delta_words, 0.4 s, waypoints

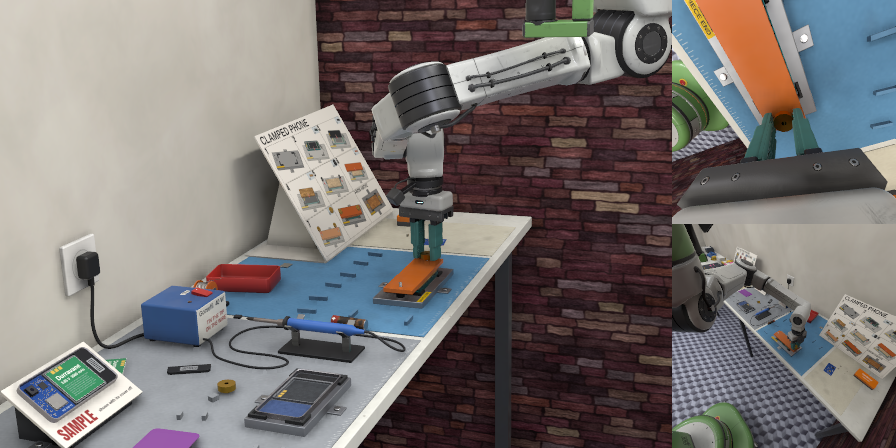R 154 577 1827, 0 100 0, -82 0 57, 27. Base. Camera 1448, -1 27 96, 100 4 0

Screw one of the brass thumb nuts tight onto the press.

R right 1 near 1 cw 57 close 27 B500500500
